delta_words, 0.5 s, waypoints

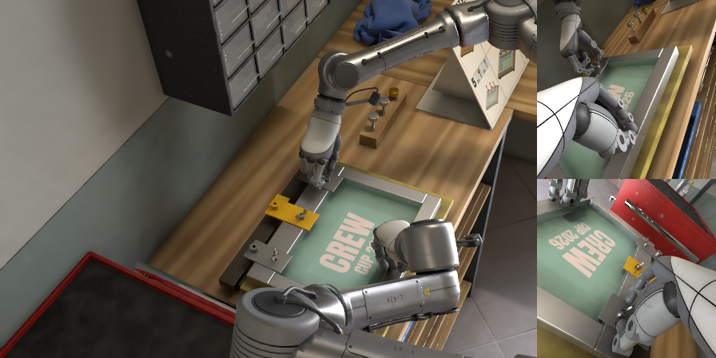R 10 1050 975, 0 100 -1, -50 0 -86, 15, tips 16 29 122, 18 73 124, 6 47 80, -11 44 71. L 136 1049 735, 0 100 1, 36 1 -93, 0, tips 18 -47 132, 24 -57 134, 6 -58 134, -11 -61 131. Base. Camera 1926, -8 73 68, 99 11 0

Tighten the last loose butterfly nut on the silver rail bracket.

R left 1 down 1 tipaway 0 close 13t501508500i501491500m500500500r500500500 L left 1 down 11 near 2 tipaway 0t500496499i500502500m500499501r500499500 B500500500
